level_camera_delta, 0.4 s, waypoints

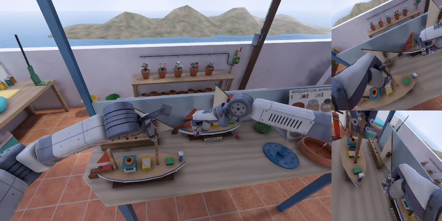R 135 443 406, -12 99 -4, -80 -7 59, 0, tips 10 39 121, 20 47 124, 6 44 68, -10 41 60, -22 40 54. L -41 383 334, 30 95 4, 14 0 -99, 0, tips 15 -35 124, 16 -53 125, 7 -44 66, -9 -40 59, -20 -38 56. Base. Camera 641, 0 61 79, 100 0 0

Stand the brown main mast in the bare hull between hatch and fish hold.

R500500500500500500501t504521491i504482490m500500497r500501497l500501498 L500503501501496499500t501488496i502511495m500500500r500500499l501500500 B500500500
